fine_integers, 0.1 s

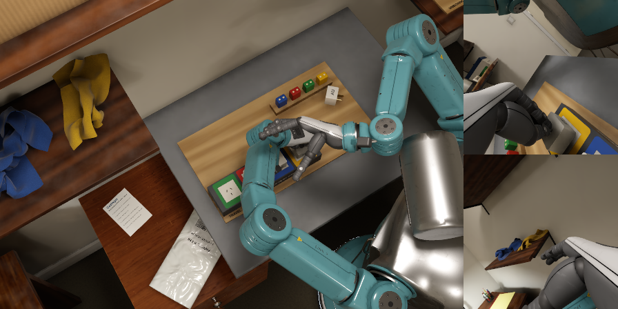R 420 126 1325, 35 89 -30, 93 -36 1, 96, tips 15 -12 123, 21 106 124, 4 106 125. L 459 -70 955, 7 -17 -98, 58 81 -9, 0, tips 13 -43 123, 20 -48 124, 3 -48 124. Base. Camera 214 528 2421, 25 -29 -92, -83 -56 -4
41974,12636,132533,-17368,-11970,-12800,9600,1501,-1200,12308,2122,10562,12425,403,10632,12533,45858,-7004,95519,9143,28738,-2080,0,1285,-4286,12314,2046,-4768,12440,324,-4759,12365,0,0,0

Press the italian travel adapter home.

42295,12574,132459,-17375,-11953,-12782,9600,1500,-1198,12308,2123,10560,12426,403,10630,12534,45905,-6824,94225,9246,28777,-1968,0,1767,-6570,11291,1924,-3317,11723,447,-4149,12034,-8,-17,-3
